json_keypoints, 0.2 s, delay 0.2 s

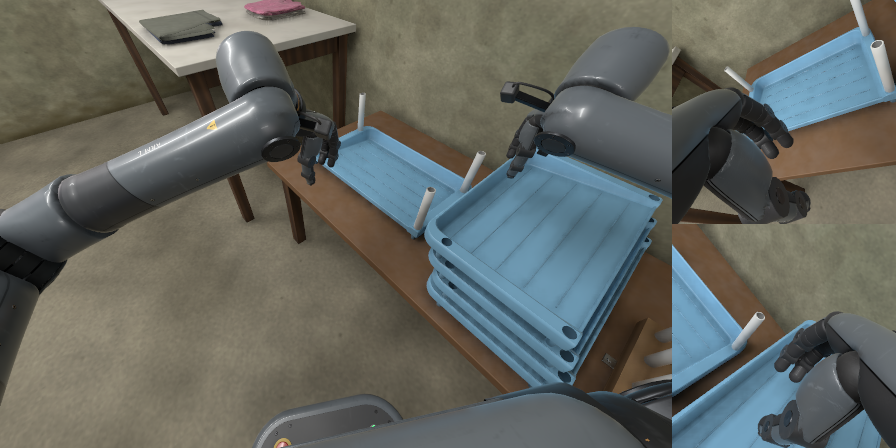R 484 -431 807, 0 1 -100, 76 -65 -1, 46, tips 16 16 124, 26 78 125, 6 78 125, -13 41 66. L 535 -54 804, 0 1 -100, -80 60 1, 46, tips 17 -16 123, 26 -78 124, 6 -78 124, -15 -79 121. Base. Head -10 50. Camera 126 -14 1127, 63 -11 -77, -18 -98 0
{"right": {"points": [483.9, -432.7, 927.4, 459.4, -409.8, 807.6, 509.2, -452.4, 807.2], "thumb": [16.5, 15.9, 123.8], "index": [26.4, 77.8, 124.9], "middle": [5.6, 78.0, 124.5], "ring": [-13.1, 40.6, 66.2]}, "left": {"points": [535.2, -54.6, 924.1, 508.6, -33.9, 804.3, 560.9, -73.4, 803.8], "thumb": [17.1, -15.7, 123.2], "index": [26.4, -78.0, 124.5], "middle": [5.6, -77.7, 124.1], "ring": [-15.4, -78.5, 121.1]}, "base": [0.0, 0.0, 0.000], "head": [-0.176, 0.873]}

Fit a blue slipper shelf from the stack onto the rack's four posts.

{"right": {"points": [468.3, -535.0, 935.0, 444.9, -511.8, 815.1, 492.2, -557.3, 815.0], "thumb": [16.5, 15.6, 123.9], "index": [26.2, 78.0, 124.9], "ring": [-13.3, 40.6, 66.3]}, "left": {"points": [496.3, -121.0, 918.0, 471.3, -97.9, 798.3, 520.8, -141.5, 797.7], "thumb": [17.1, -15.4, 123.3], "index": [26.0, -78.2, 124.5], "middle": [5.6, -77.8, 124.2], "ring": [-15.7, -78.3, 121.1]}, "base": [-0.1, 0.0, 0.000]}
